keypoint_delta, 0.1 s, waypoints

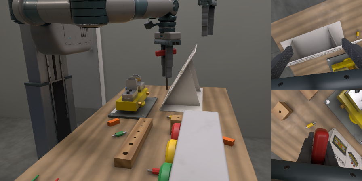R 118 196 915, 0 100 0, -38 0 93, 17. L 329 48 1088, 0 100 0, -46 0 -89, 128. Base. Camera 387, -1 27 96, 100 4 0

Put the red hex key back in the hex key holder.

R517512415501500520498500477 L500500500501501501500501501 B500500500
